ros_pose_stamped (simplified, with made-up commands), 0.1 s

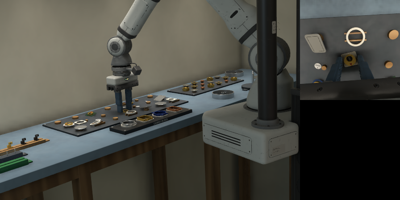R 479 292 15, 0 0 -100, -22 98 0, 32. Camera -1034 1130 454, 82 -52 -23, -54 -84 -6
pose: {position: {x: 0.4790, y: 0.2919, z: 0.0150}, orientation: {x: 0.110, y: -0.994, z: -0.001, w: 0.000}}
gripper: {position: 0.0321}

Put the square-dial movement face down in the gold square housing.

pose: {position: {x: 0.4791, y: 0.2920, z: 0.0157}, orientation: {x: 0.110, y: -0.994, z: -0.001, w: 0.000}}
gripper: {position: 0.0231}
